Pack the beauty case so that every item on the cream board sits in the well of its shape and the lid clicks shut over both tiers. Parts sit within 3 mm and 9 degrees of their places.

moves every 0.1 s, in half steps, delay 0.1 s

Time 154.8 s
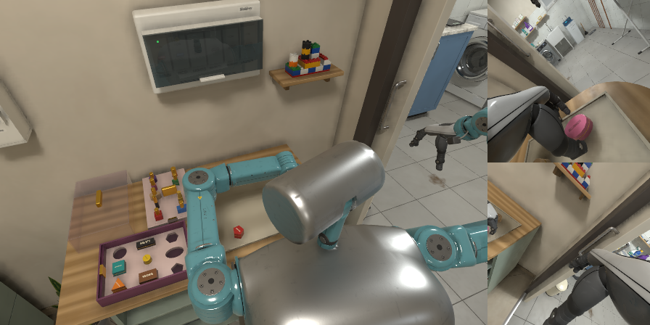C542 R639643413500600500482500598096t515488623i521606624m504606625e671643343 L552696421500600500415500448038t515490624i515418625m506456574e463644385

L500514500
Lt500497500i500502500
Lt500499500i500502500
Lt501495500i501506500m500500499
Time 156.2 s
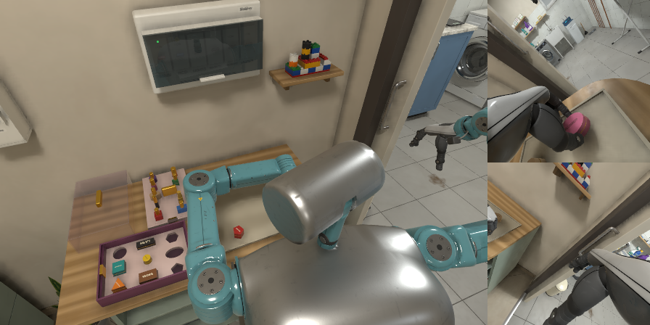C542 R639643413500600500482500598096t515488623i521606624m504606625e671643343 L552699421500600500415500448019t515478624i515431626m506456574e463646385

Lm500500497
Lt500489498i501511497m500500497
L500496500m500500497
L500490500m500500497
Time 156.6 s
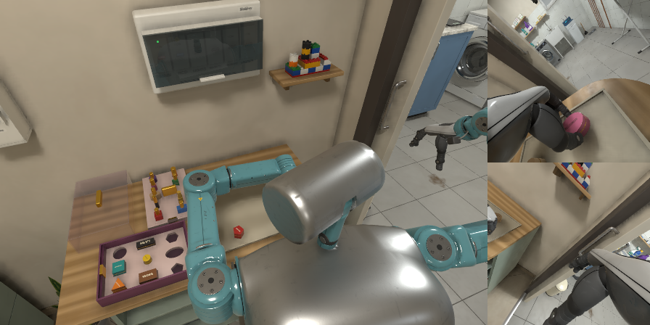C542 R639643413500600500482500598096t515488623i521606624m504606625e671643343 L552699421500600500415500447018t515477624i515432625m506456570e463646385

L500472500
L496452498500502500500t501489498m500500497
L478434490500510500500e475464493
L454432480500520500500m500500497e452466485
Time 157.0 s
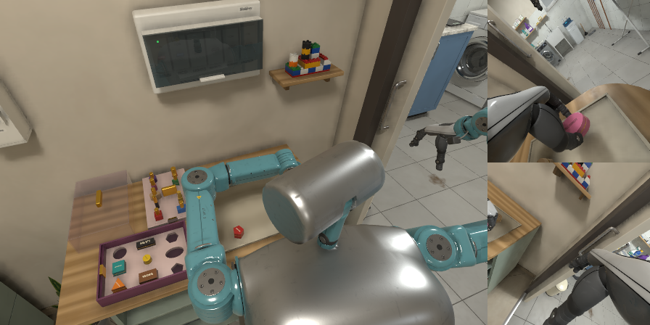C542 R639643413500600500482500598096t515488623i521606624m504606625e671643343 L552691420500600500414500449018t515477624i515432625m506456566e463643385

L432448472500530500500e433484479
L419470466500536500500e425504473
L413488463498540499500m500499498e424516468
L412496461497540501500
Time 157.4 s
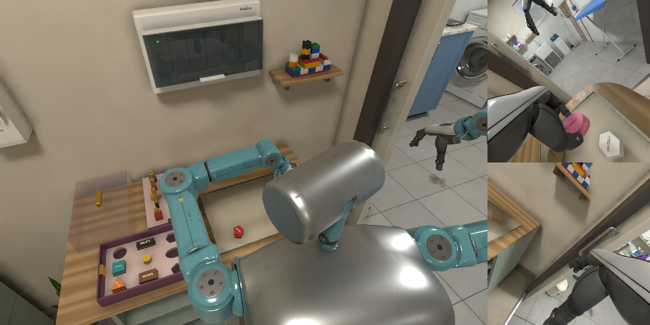C542 R639643413500600500482500598096t515488623i521606624m504606625e672642343 L535682413500600501404501472018t515477624i515432625m506456563e446640379

L413500459497540501500
L412502461499540502500
L412502461499538502500
L412502461497538501500
